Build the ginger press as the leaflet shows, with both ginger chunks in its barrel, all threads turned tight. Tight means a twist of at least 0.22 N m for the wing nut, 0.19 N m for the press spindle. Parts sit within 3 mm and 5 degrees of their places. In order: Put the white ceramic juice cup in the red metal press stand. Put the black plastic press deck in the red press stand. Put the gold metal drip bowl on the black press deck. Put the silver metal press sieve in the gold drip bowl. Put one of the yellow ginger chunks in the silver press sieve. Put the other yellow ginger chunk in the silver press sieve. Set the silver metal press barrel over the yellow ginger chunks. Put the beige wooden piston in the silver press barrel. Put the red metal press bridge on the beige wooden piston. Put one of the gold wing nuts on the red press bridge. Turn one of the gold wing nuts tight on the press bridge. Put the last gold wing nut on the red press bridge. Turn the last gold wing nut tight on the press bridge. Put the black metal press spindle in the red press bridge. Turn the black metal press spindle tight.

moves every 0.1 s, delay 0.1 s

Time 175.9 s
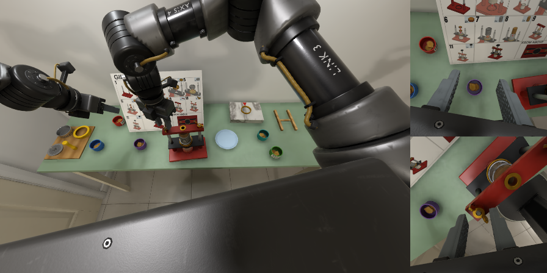C559 R462606326500600500592500461031e521518330 L413596336511585552598500479053e358520266

R500495500
hold
hold
hold
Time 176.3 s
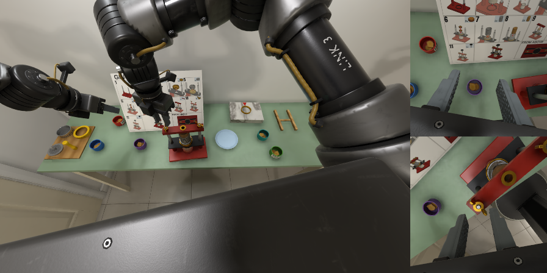C559 R462602326500600500592500461031e521514328 L413596336511585552598500479053e358520266

hold
R522500507501500499540
R544501514503500499540
R555502518503501499540
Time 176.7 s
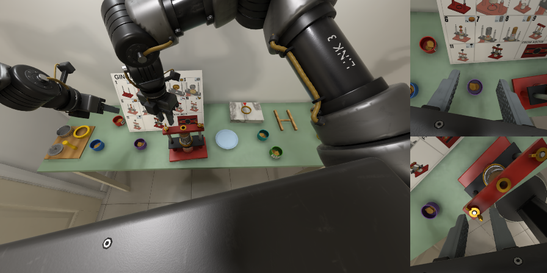C559 R469602328501600501592500461031e525514330 L413596336511585552598500479053e358520266

R555502518503501499540
R553501517503501498500e544494510
R552501516503500498500e544492506
R551501516503500498500e542489502
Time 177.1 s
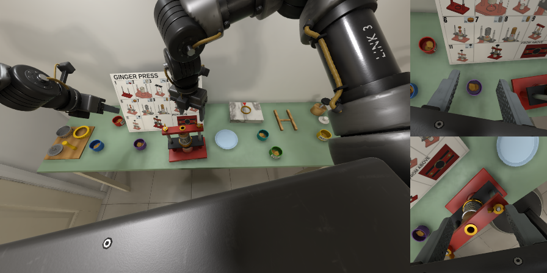C559 R491603335502600506592500460073e543512336 L413596336511585552598500479053e357520265

R553502517503501498500e541487498
R554501518504501498500e542491498
R553501517504501498500e544497498
R552501517503501498500e544500497
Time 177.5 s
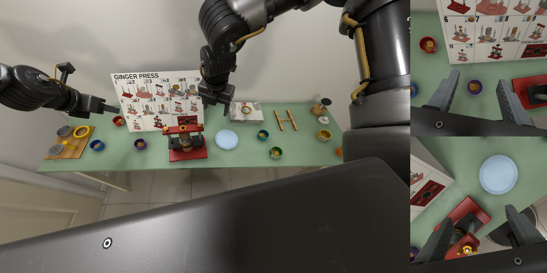C559 R513604343505599511591500459073e563508336 L413596336511585552598500479053e357520266

R553502517503501498500e545502495
R551501517503501498500e544502493
R552502517504501498500e544505492
R552502517504500498500e544505490
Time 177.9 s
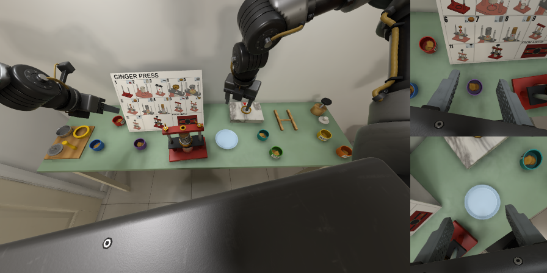C559 R536604350507599516591500458073e583508334 L413596336511585552598500479053e358520266

R553502517503500498500
R553502517503501498500
R553503517504501498500
R552504516504501498500
